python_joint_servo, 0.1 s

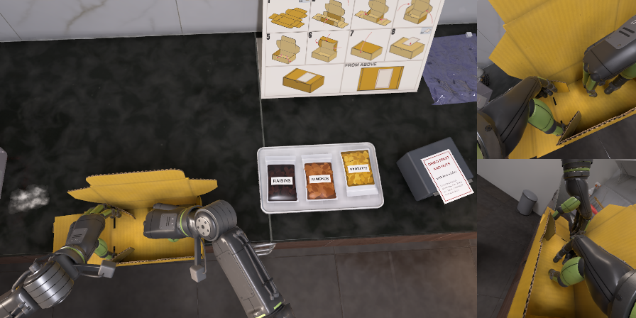R joints 57 15 -52 64 86 -71 -57, 540 6 870, 1 14 -99, 2 99 14, 7, tips 15 31 124, 15 62 125, 6 43 74, -10 40 66, -21 39 59. L joints 44 34 -52 108 26 -78 69, 528 110 887, 8 -25 -96, -99 -16 -4, 78, tips 12 0 125, 20 -93 125, 3 -94 125, -13 -94 121, -28 -96 106. Torso joints 420. Base. Camera 404 -177 1842, 33 2 -94, 9 -100 1
right.servo_j([0.999, 0.260, -0.915, 1.122, 1.507, -1.238, -0.999])
right.gripper.move(0.007)
right.move_thumb(0.015, 0.031, 0.124)
right.move_index(0.015, 0.062, 0.125)
right.move_middle(0.006, 0.043, 0.074)
right.move_ring(-0.010, 0.040, 0.066)
right.move_little(-0.021, 0.039, 0.059)
left.servo_j([0.775, 0.594, -0.914, 1.890, 0.462, -1.356, 1.212])
left.gripper.move(0.078)
left.move_thumb(0.012, 0.000, 0.125)
left.move_index(0.020, -0.093, 0.125)
left.move_middle(0.003, -0.094, 0.125)
left.move_ring(-0.013, -0.094, 0.121)
left.move_little(-0.028, -0.096, 0.106)
torso.move(0.420)
base.move(0.000, 0.000, 0.000)

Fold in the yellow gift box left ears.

right.servo_j([0.980, 0.253, -0.915, 1.095, 1.510, -1.226, -1.034])
right.gripper.move(0.015)
right.move_thumb(0.009, 0.023, 0.126)
right.move_middle(0.006, 0.044, 0.074)
right.move_little(-0.022, 0.039, 0.059)
left.servo_j([0.795, 0.521, -0.935, 1.853, 0.427, -1.381, 1.229])
left.gripper.move(0.083)
left.move_thumb(0.017, 0.002, 0.124)
left.move_index(0.022, -0.096, 0.125)
left.move_middle(0.004, -0.095, 0.125)
left.move_ring(-0.013, -0.095, 0.121)
left.move_little(-0.028, -0.097, 0.107)
base.move(0.000, 0.000, -0.001)
